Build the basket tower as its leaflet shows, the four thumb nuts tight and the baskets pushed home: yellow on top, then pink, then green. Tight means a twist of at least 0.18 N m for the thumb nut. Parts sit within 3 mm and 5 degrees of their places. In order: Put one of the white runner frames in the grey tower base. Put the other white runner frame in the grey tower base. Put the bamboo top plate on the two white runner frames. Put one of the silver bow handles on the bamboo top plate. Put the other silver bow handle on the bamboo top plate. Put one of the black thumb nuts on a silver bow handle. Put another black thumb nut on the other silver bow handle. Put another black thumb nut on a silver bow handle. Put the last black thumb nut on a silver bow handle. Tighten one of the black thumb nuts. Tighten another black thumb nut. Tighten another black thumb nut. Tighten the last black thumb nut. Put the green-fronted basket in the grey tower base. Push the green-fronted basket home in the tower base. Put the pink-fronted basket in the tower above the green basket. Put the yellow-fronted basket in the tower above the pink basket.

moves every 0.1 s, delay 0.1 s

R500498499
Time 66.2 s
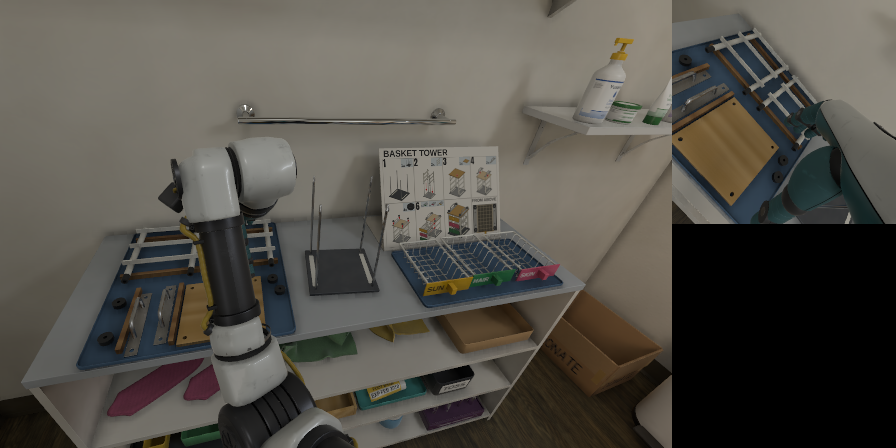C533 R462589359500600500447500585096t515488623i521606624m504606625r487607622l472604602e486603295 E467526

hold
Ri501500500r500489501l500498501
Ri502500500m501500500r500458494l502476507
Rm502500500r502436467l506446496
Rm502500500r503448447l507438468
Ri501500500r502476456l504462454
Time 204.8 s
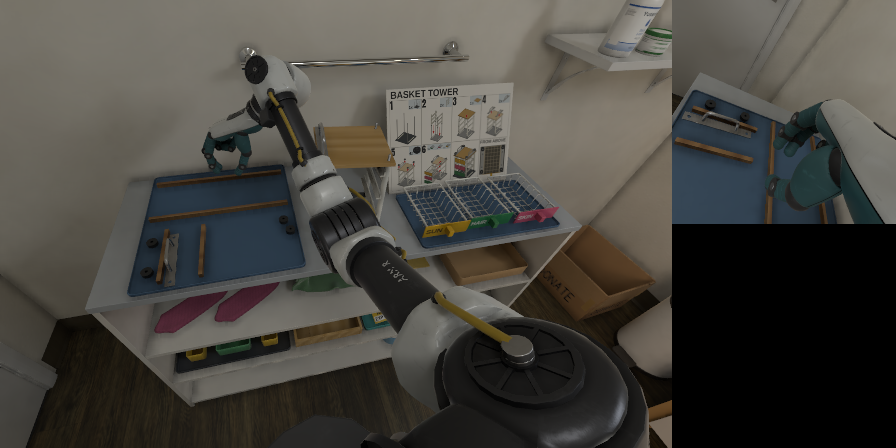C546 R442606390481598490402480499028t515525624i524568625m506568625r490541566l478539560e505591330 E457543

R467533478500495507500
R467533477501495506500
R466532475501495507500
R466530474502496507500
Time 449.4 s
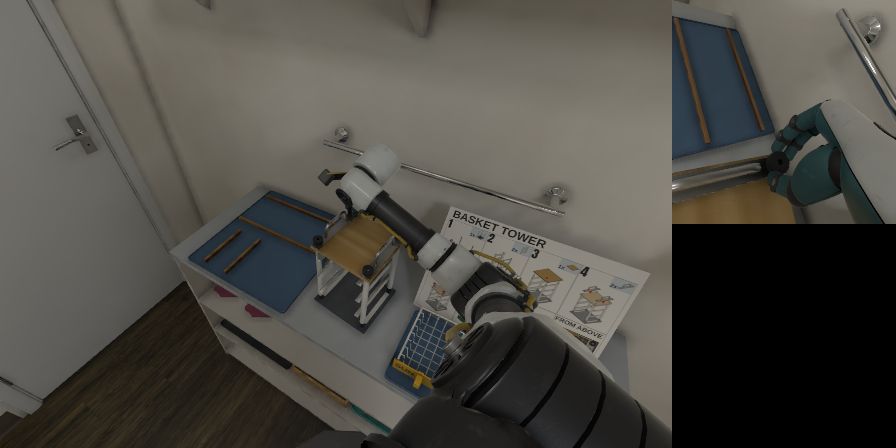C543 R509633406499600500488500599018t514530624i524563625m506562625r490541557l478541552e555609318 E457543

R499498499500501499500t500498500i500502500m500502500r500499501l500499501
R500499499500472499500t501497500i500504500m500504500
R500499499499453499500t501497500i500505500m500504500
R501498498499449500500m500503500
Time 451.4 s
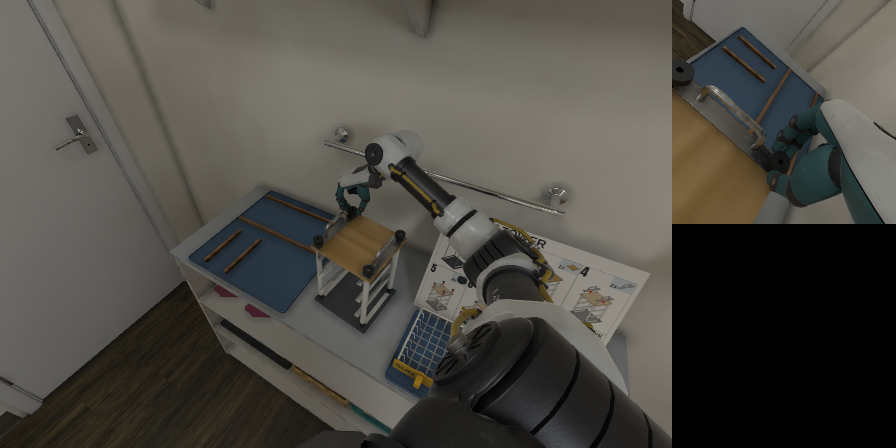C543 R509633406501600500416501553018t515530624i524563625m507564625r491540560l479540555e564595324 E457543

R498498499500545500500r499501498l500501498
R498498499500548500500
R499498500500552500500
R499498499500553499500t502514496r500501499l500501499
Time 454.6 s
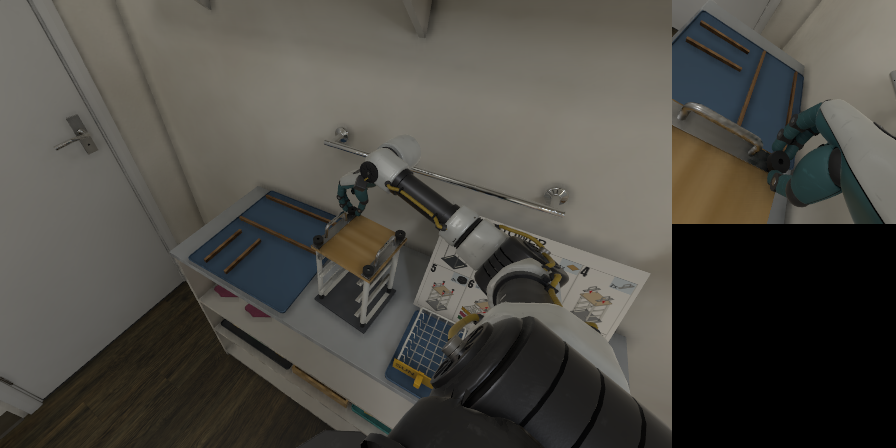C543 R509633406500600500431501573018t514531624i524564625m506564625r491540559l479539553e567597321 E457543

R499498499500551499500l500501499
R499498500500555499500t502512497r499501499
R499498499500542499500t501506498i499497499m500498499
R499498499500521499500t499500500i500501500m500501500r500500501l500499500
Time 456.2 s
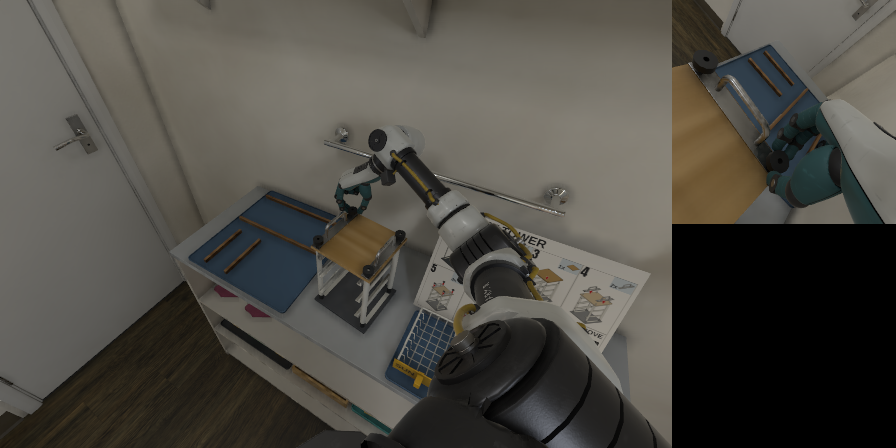C543 R509633407500600500402500518020t515529624i524565625m506563625r490540566l478539559e556595329 E457543

Rt501512497i499495499m500497498r500500497l501500497
R500498498500502500500t500510497i499496499m500497498
R501498499500516500500t500507498i500498499m500498499r500500497l501500497
R500498499500533499500t500508498i500497499r500500497l501500498
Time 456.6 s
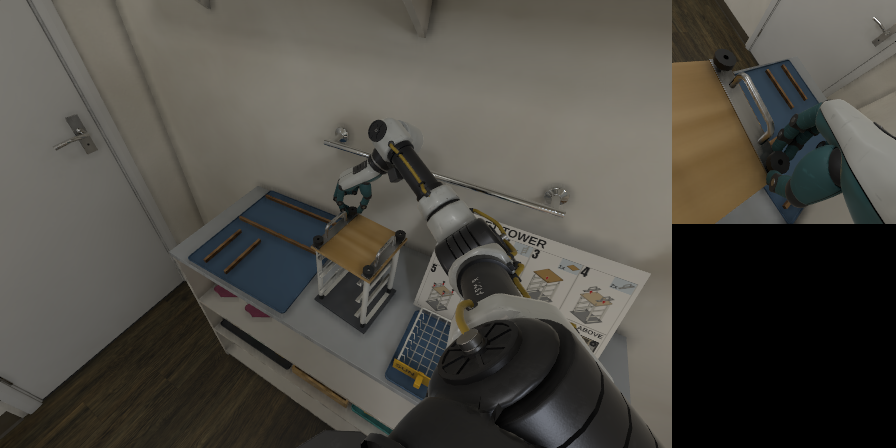C543 R509633406500600500400500509019t515530624i523564625m506563625r490540564l479539557e552594330 E457543

R500498498500542499500t501509498l501501498
R499498497501543501500t502510498i499495499m500497499r500500497l500500498
R499497498501542501500t503511497i499494499m500496499l500500498
R498498498500543500500t503512497m500495499r500501497l500500498
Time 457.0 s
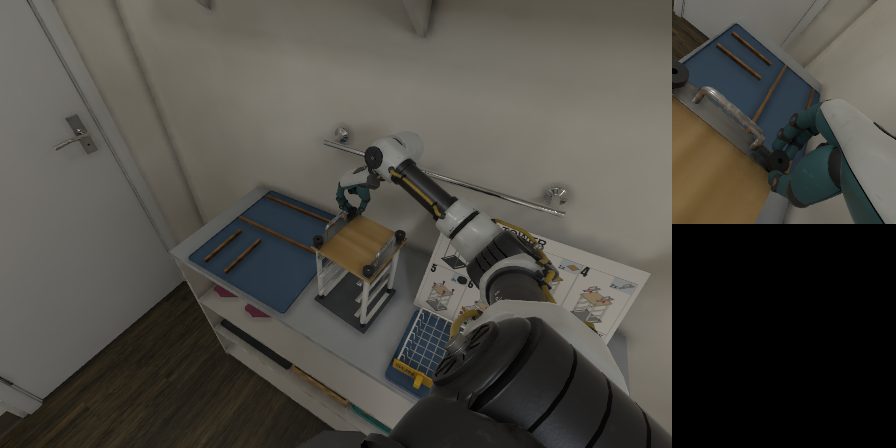C543 R509634406501600500418501557018t514531624i524565625m506563624r490540561l479540555e565595323 E457543

R498498499500546500500i499493498r500501497l500501498
R498498499500549500500t504513496i499492498m500494498
R498498499500553500500r500501498l500501499
R498498499500550499500
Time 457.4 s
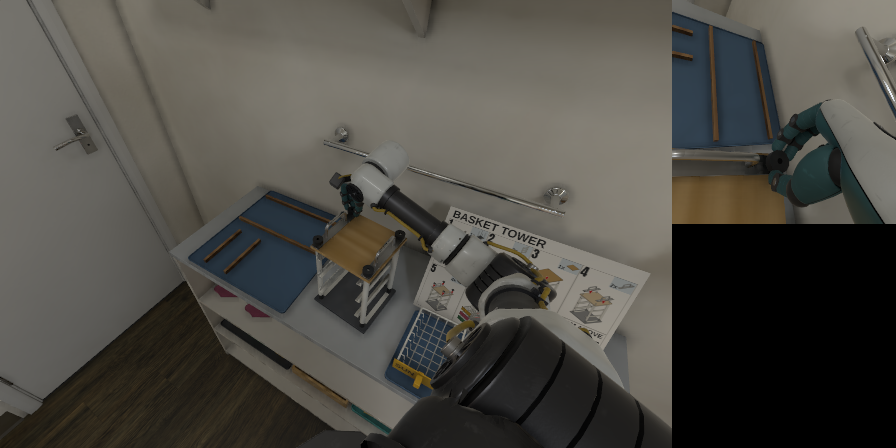C543 R509633406500600499467500595017t513531624i524564625m506562625r490541558l479541552e562604319 E457543

R498498499500531499500
R498498499r499501499l500501499
R499498499500502499500
hold
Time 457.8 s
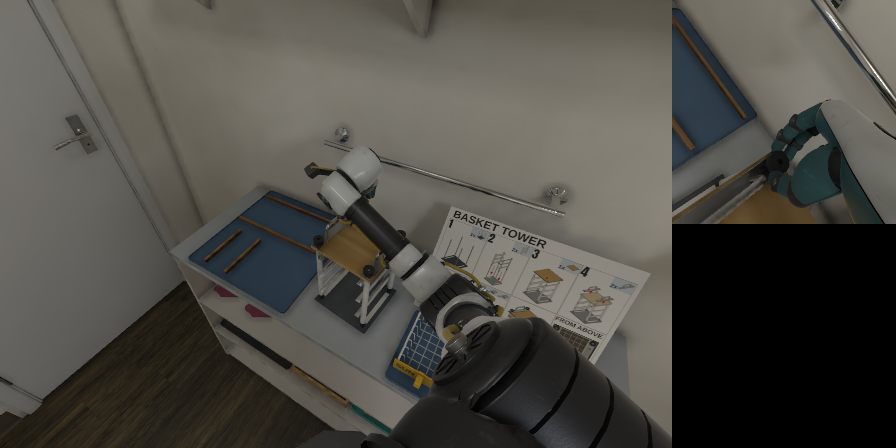C543 R509633406500600500513500599017t513531624i524563625m506562625r490542557l478541551e547613317 E457543

Rt506514496r500501499
Rt505512496i499494498m500495498r500501500
Rt502506499i499497499m500498499
R498498499500498500500t499500500i500501500m500501500r500499500
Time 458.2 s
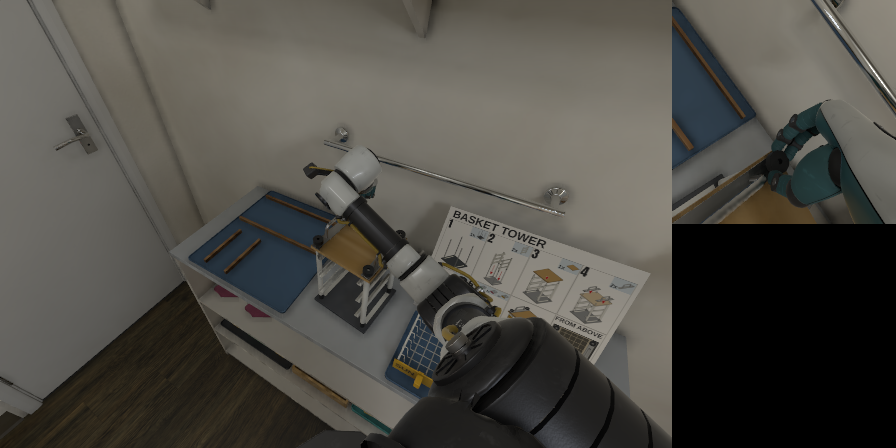C543 R509634406500600500514500599017t514531624i524563625m506562625r490543556l478542551e546614317 E457543

R498498500500483500500t499497500i500503500m500503500
R499498500500462500500t500496500i500504500m500504500
R500498499500450500500i500503500
R501498498499448500500
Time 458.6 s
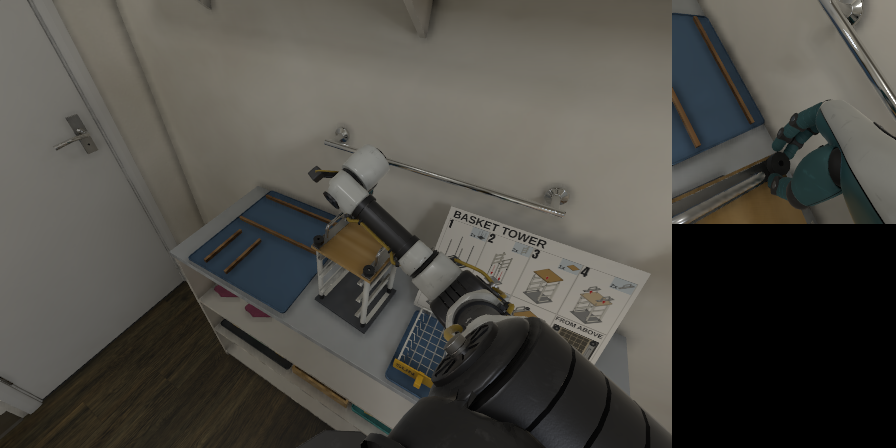C543 R509633407501600500489500599023t513527624i524566625m506565625r490542556l478542551e555610318 E457543

R500498498499452501500
R499498499500455501500t501500500m500501500r500499504l500499501
R499497500500457501500t502501500i500499500m500500501r500499508l501498505
R499498500500457501500t502505500i500495500m500496500r500499510l501497509
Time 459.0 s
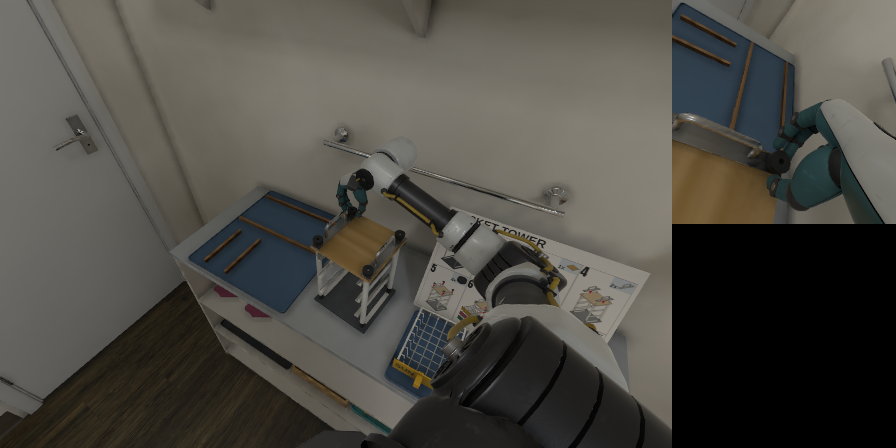C543 R509634406501600500428501570026t513526624i524568625m506567625r490541557l478542551e566597322 E457543

R499498499500457501500
R499498499500459500500i500495500m500495500r500500503
R498498498500472500500i499500500m500499500l500500501
Rt500507498i499497499m500497499r500500498l500501498
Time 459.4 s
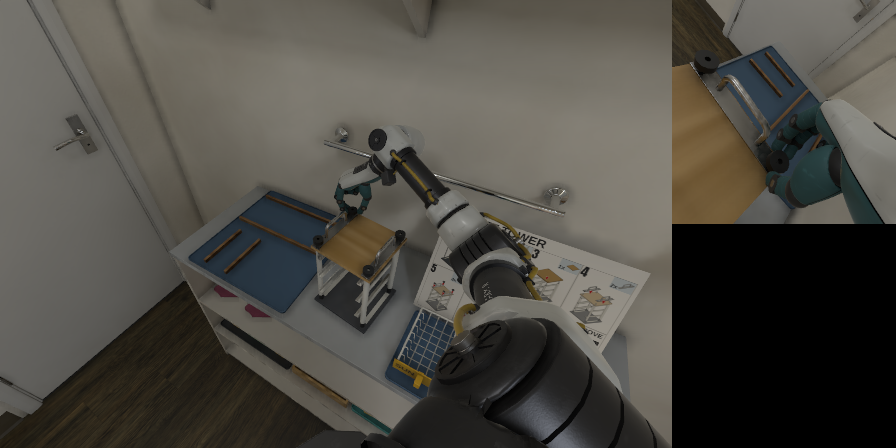C543 R509633407500600500402500518020t515529624i524565626m506563625r490540566l479539560e555595329 E457543

Rt500513496i499495498m500496497r500500497l501500497
R500498498500504500500t500514496r500500497l501501497
R500498498500518500500t501515496i499493498m499494498r500500497l501501497
R500498498500534500500t501514496r500500497
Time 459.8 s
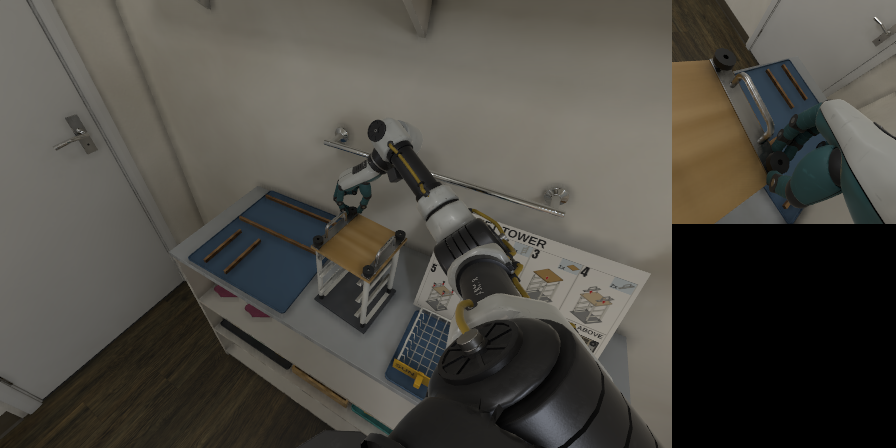C543 R509634406500600500400500509018t515530624i524563625m507562624r490540564l479539557e552594330 E457543

R500498498500542500500t501509498i499496499m500496499r500500497l500500498
R499498498501543500500t502510498r500500497l500500498
R499498499501543500500t503512497i499494499m500495498l500500498
R498498499500544501500t503514496m500494498r500501497l500501498
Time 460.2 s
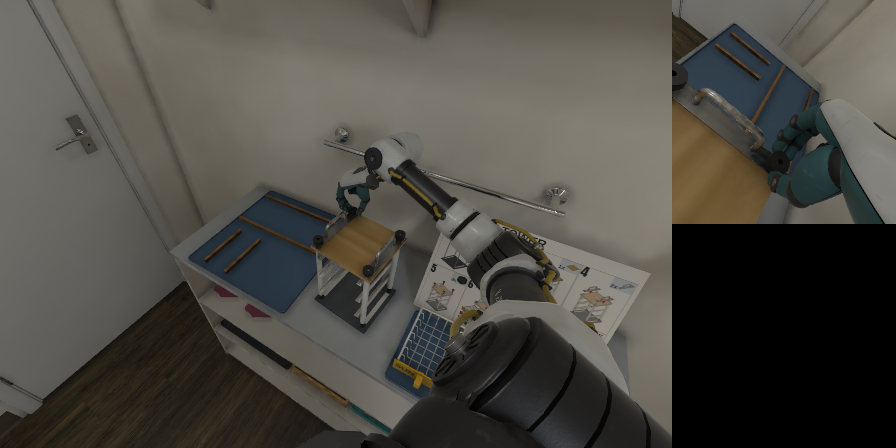C543 R509634406501600500418501558018t514530624i523563625m506562625r490540560l479540554e565596323 E457543

R498498499500546501500i499493498l500501498
R499498499500549500500r500501498
R499498499500553499500r500501498l500501499
R498498499500547499500t502508498i500496499m500496499r500501499
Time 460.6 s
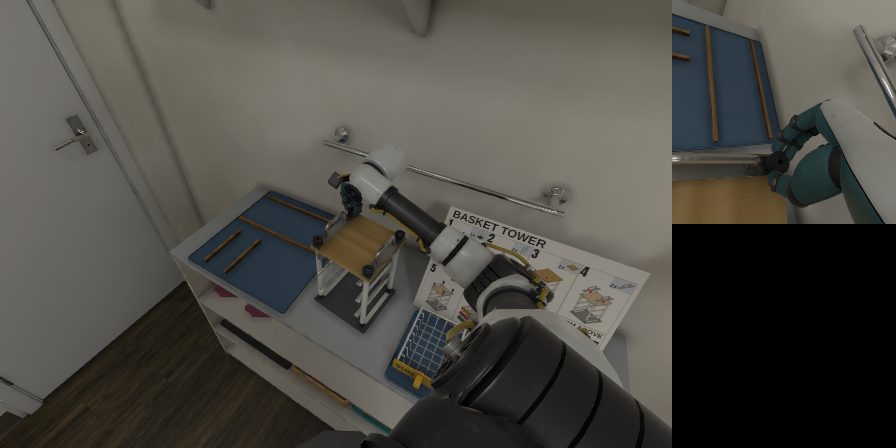C543 R509633406499600500470500595017t514530624i523563625m507562625r490541557l478541552e561605318 E457543

R498498499500528499500t500501500i500499500m500499500r500500501l500500501
R499498499500501499500t500498500i500502500m500502500l500499501
R500498499500472499500t501496500i499504500m500504500
R500498499500454499500i500505500
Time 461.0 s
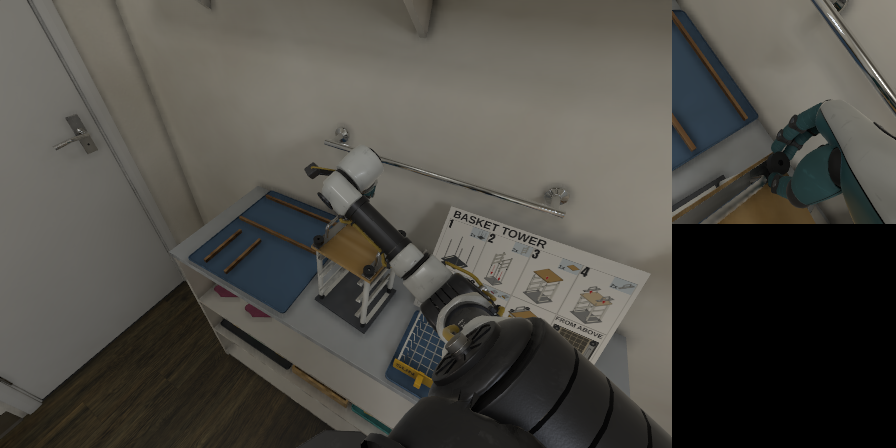C543 R509633406500600500508500600020t513528624i524563625m507563625r490541558l478541552e549613317 E457543

R500498498500449500500m500503500
R500498498500451500500m500502500r500500502l500500502
R500498499500453500500t501500500r500500504l500500503
R499498500500456501500r500499503l500499503
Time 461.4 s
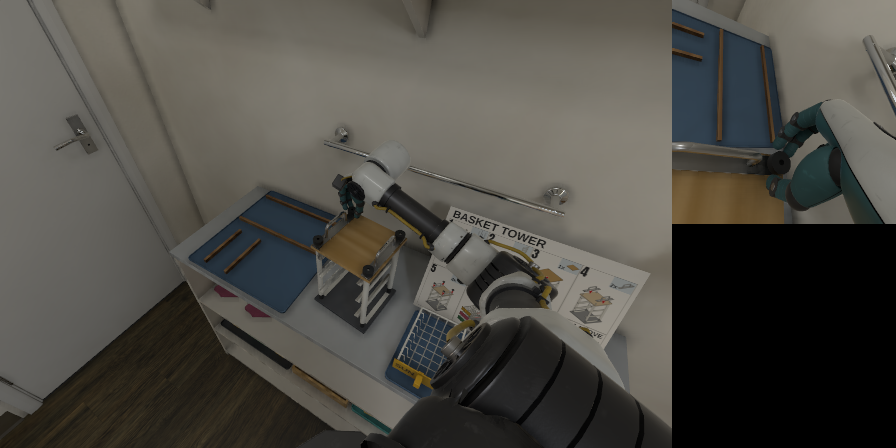C543 R508634406501600500446500584027t514526624i524568625m507567625r490541558l478541553e565600320 E457543

R499497500499457501500t501505500i500495500m500495500r500499506l501498506
R500498500499457500500
R500498500500456500500i500494500m500495500
R499498498500466501500t500501500i500499500m500499500
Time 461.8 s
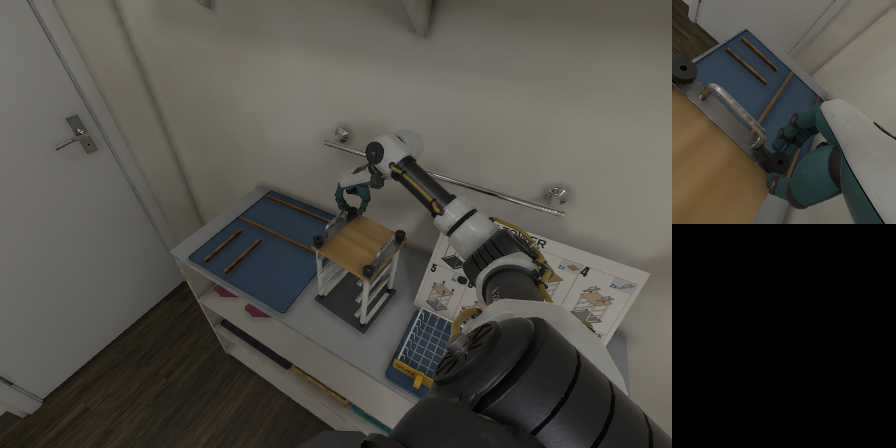C543 R509634406501600500407501537021t515528624i524565626m507565626r490540565l479539559e561595326 E457543

R498498498500483501500t500506498i499497498m499497498r500500499l500501499
Rt501512497i499495498m499496498r500500497l501500497
Rt501510497i499497499
R500497498500512499500t501511497i500496499r500500497l501500497
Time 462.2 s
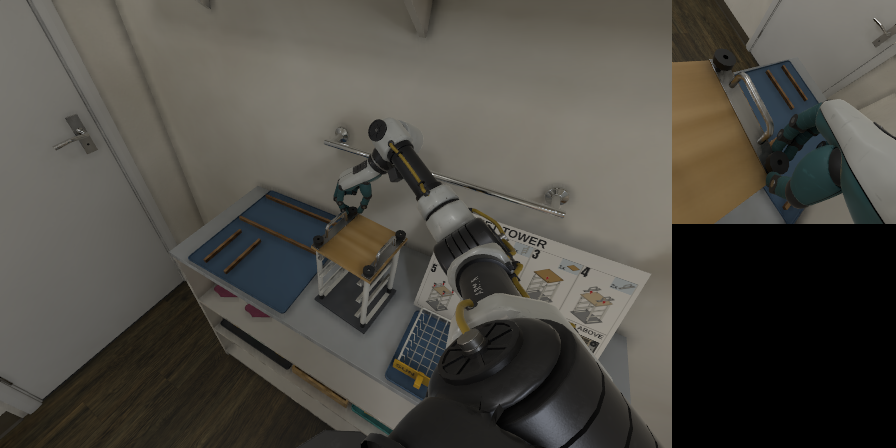C543 R509634406500600500400500507019t515529624i523563625m506562625r490540565l479539559e552594330 E457543

R500498498500529499500t501509498i500496499r500500497l501500497
R500498498501540500500
R499498498501543500500r500500497l500500498
R499498498500543501500t501510497i499496499r500500497l500500498
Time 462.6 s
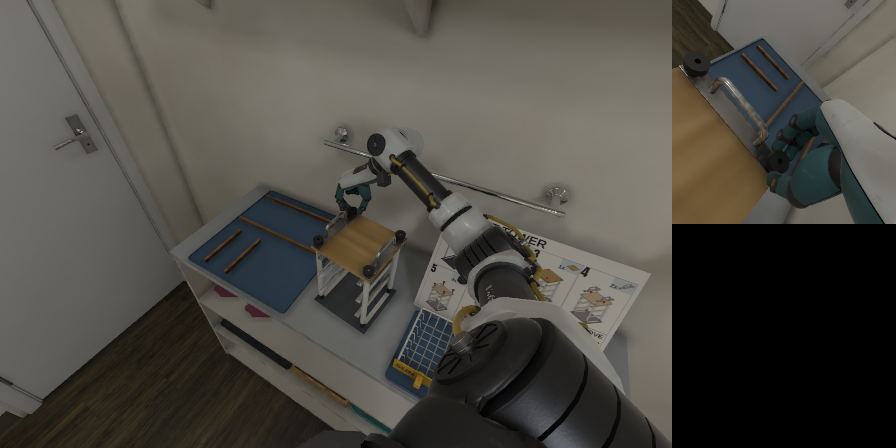C543 R509634406501600500408501540018t515529624i524563625m506562625r491540561l480539555e562595325 E457543

R498498498500543501500t502512497i499495499m500495498l500500498
R498498499501545500500r499501498l500501498
R498498499500547500500t502514496i499493498m500493497
R498498499500552500500
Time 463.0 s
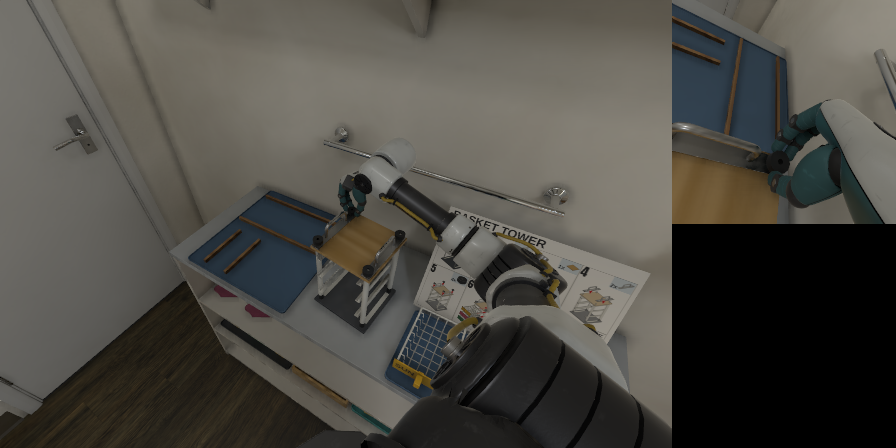C543 R509634406500600500447500585018t514530624i524563625m506562625r491540558l479539553e565600320 E457543

R498498499500553499500t503514496r500501499l500501499
R498497499500538499500
R498497499500517499500
Rr500502499l500501499
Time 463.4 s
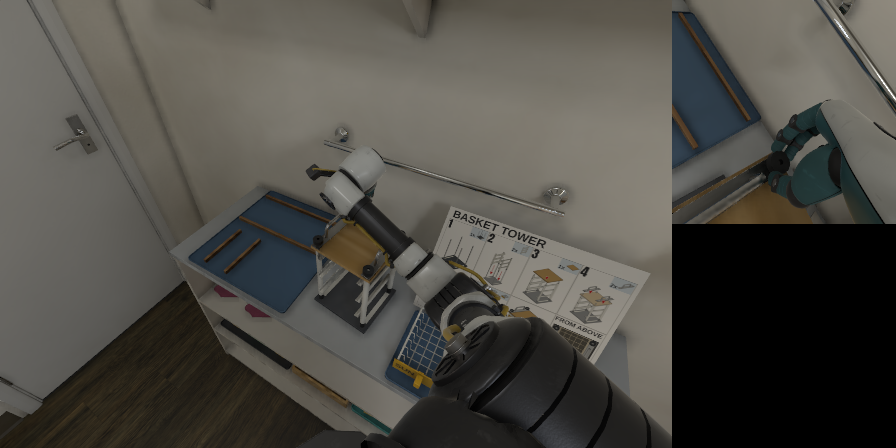C543 R509634406500600500510500599017t513530624i524563625m506562625r490541557l478541551e548613317 E457543

hold
hold
Rt502508498i499497499m500496499
R499498499500495500500t500501500i500499500m500499500r500499500
